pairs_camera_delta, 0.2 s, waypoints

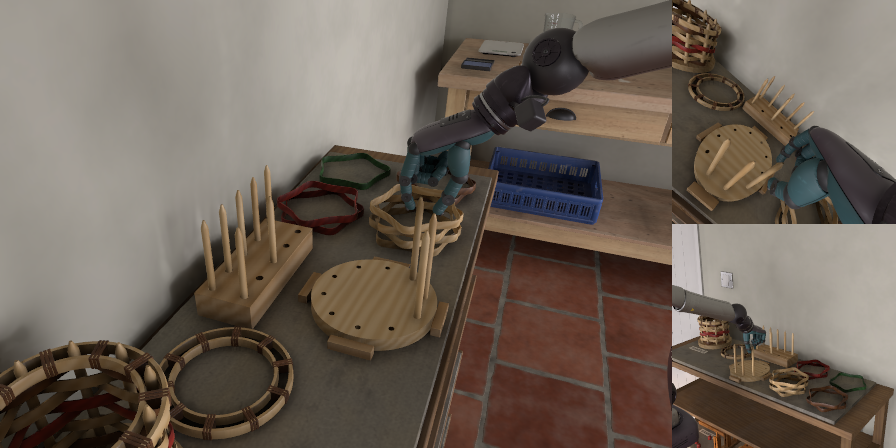R 124 -32 748, -11 85 51, -97 -21 13, 7, tips 20 28 125, 21 67 126, 6 35 74, -9 33 67, -20 34 60. Base. Camera 525, 1 -86 -52

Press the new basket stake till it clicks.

position x=+0 y=-3 z=-2 grip=+1 thumb thumb_x=+0 thumb_y=+1 thumb_z=+0 index index_x=+0 index_y=+0 index_z=+0 middle middle_x=+0 middle_y=+0 middle_z=+0 ring ring_x=+0 ring_y=+0 ring_z=+0 little little_x=+1 little_y=+0 little_z=+0 | base forward=+0 left=+0 turn_left=+0.0
